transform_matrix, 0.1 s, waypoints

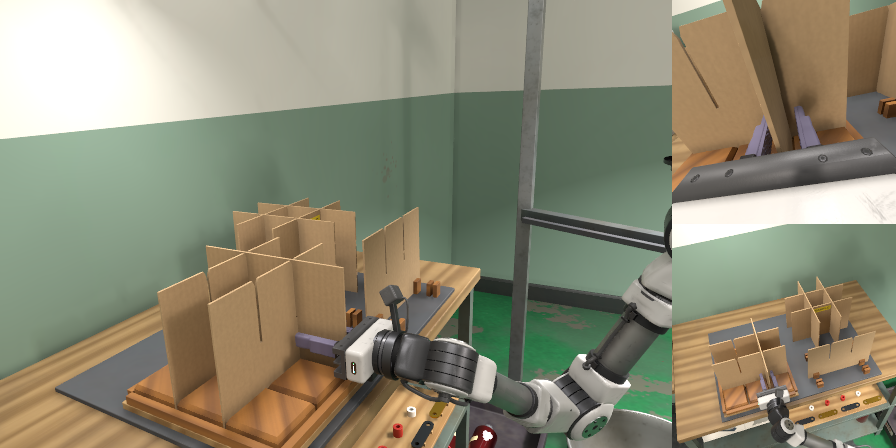R 697 379 88, 99 17 -1, 17 -99 0, 30. Base. Camera 204 884 458, 63 -73 -26, -77 -64 -4
matrix: 0.013 0.168 0.986 0.697 0.006 -0.986 0.168 0.379 1.000 0.004 -0.013 0.088; gripper: 0.030
base: 0.000 0.000 0.000

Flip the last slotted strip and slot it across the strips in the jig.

matrix: 0.012 0.163 0.987 0.694 0.006 -0.987 0.163 0.379 1.000 0.004 -0.013 0.088
base: 0.001 0.000 0.000
